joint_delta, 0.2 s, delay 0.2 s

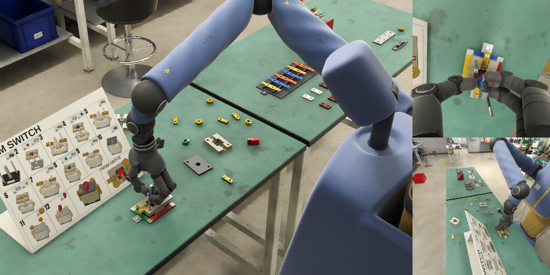R joints 117 0 -110 104 -65 25 -1, 604 196 47, -6 -2 -100, -96 -26 6, 10, tips 0 -19 158, 15 14 160, -15 14 160. Torso joints 559. Base. Camera -404 939 1236, 57 -54 -62, -69 -72 0

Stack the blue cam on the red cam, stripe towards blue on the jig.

R493497489503511489504490t500503499i500496498m500496497 B500500500
